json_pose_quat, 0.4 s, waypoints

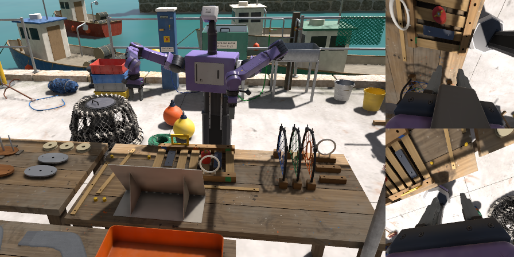R 488 -353 345, 0 1 -100, -1 -100 -1, 50. L 471 222 292, 0 0 -100, -98 -20 0, 38. Base. Camera 2028 508 1033, -84 -28 -46, -30 95 -2
{"right": {"position": [0.488, -0.353, 0.345], "rotation": [0.003, -1.000, 0.005, 0.000], "gripper": 0.050}, "left": {"position": [0.471, 0.222, 0.292], "rotation": [0.002, 0.774, -0.633, 0.000], "gripper": 0.038}, "base": [0.000, 0.000, 0.000]}

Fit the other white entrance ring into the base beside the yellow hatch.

{"right": {"rotation": [0.002, -1.000, 0.005, 0.000]}, "left": {"position": [0.459, 0.387, 0.309], "rotation": [-0.001, 0.771, -0.637, -0.003]}}
